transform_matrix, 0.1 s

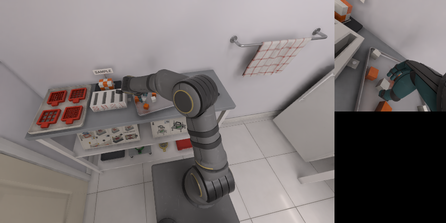R 534 189 40, -1 0 -100, 91 -41 -1, 38, tips 12 14 104, 18 64 105, 3 64 105. Base. Camera 12 146 596, 58 -11 -81, -18 -98 0
matrix: 0.413 0.911 -0.006 0.534 0.911 -0.413 -0.001 0.189 -0.004 -0.005 -1.000 0.040; gripper: 0.038; thumb: 0.012 0.014 0.104; index: 0.018 0.064 0.105; middle: 0.003 0.064 0.105
base: 0.000 0.000 0.000

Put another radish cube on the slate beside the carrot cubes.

matrix: 0.415 0.910 -0.007 0.534 0.910 -0.415 -0.001 0.189 -0.004 -0.006 -1.000 0.027; thumb: 0.013 0.014 0.104
